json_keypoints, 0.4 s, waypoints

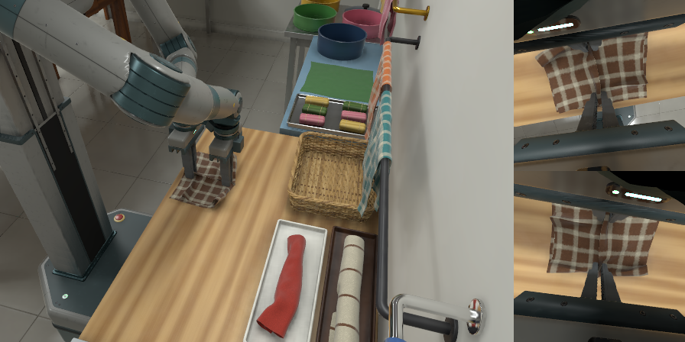R 498 -6 834, 0 0 -100, 4 100 0, 8. L 386 -3 834, 0 0 -100, -5 -100 0, 11. Base. Camera 766 -798 1616, -17 73 -67, 97 25 3
{"right": {"points": [498.1, -5.9, 953.5, 497.3, -19.8, 833.5, 498.6, 8.1, 833.5]}, "left": {"points": [385.6, -2.5, 953.8, 385.2, -18.1, 833.8, 386.8, 12.6, 833.7]}, "base": [0.0, 0.0, 0.000]}

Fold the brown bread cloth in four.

{"right": {"points": [497.3, -7.1, 952.2, 497.4, -20.0, 832.1, 498.6, 6.5, 832.2]}, "left": {"points": [385.5, -2.6, 952.0, 385.1, -16.9, 832.0, 386.5, 11.6, 832.0]}, "base": [0.0, -0.1, 0.000]}
